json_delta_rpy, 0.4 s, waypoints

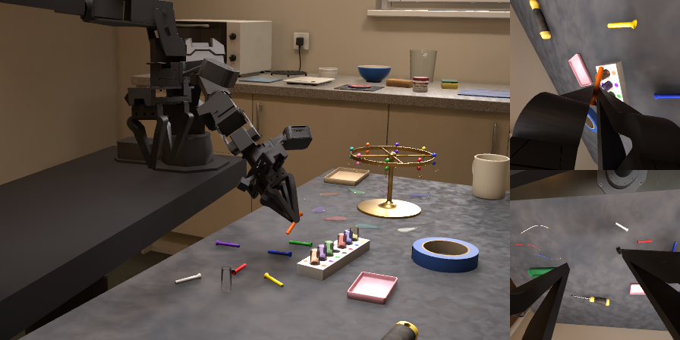R 350 -236 220, 6 -9 -99, -7 99 -10, 66. L 499 -52 95, 66 -23 -71, -44 65 -62, 5. Camera 789 -1100 433, -32 92 -23, 94 33 1

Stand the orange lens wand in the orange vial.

{"right": {"position": {"x": 0.1, "y": 0.0, "z": 0.0}}, "left": {"position": {"x": 21.0, "y": -8.4, "z": 5.9}, "rotation": {"roll": 30.0, "pitch": -14.9, "yaw": -25.2}, "grip": 0.00}}
